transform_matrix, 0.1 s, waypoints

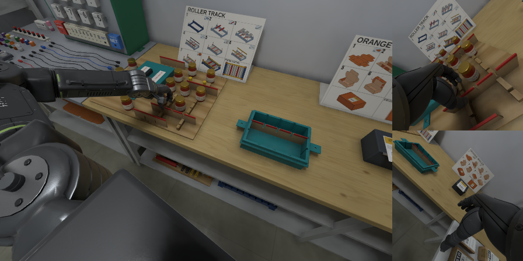R 356 -422 243, 0 0 -100, 97 25 0, 81, tips 13 -10 103, 18 89 104, 3 90 105, -11 90 102, -24 88 86. L 467 462 82, 7 2 -100, -98 -20 -7, 34, tips 13 -16 104, 20 -63 105, 5 -63 105, -9 -34 55, -18 -32 50. Base. Head 36 52. Camera 112 45 584, 49 36 -79, 59 -81 0
right matrix: -0.255 0.967 0.001 0.356 0.967 0.255 -0.001 -0.422 -0.001 0.001 -1.000 0.243; gripper: 0.081; thumb: 0.013 -0.010 0.103; index: 0.018 0.089 0.104; middle: 0.003 0.090 0.105; ring: -0.011 0.090 0.102; little: -0.024 0.088 0.086
left matrix: 0.199 -0.978 0.067 0.467 -0.980 -0.198 0.016 0.462 -0.002 -0.069 -0.998 0.082; gripper: 0.034; thumb: 0.013 -0.016 0.104; index: 0.020 -0.063 0.105; middle: 0.005 -0.063 0.105; ring: -0.009 -0.034 0.055; little: -0.018 -0.032 0.050
base: 0.000 0.000 0.000
head: 0.632 0.909

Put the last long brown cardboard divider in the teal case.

right matrix: -0.253 0.967 0.005 0.356 0.967 0.253 -0.002 -0.423 -0.003 0.004 -1.000 0.243
left matrix: 0.200 -0.977 0.071 0.467 -0.980 -0.199 0.013 0.460 0.001 -0.073 -0.997 0.082; gripper: 0.035; thumb: 0.013 -0.015 0.104; little: -0.018 -0.032 0.049
head: 0.629 0.909
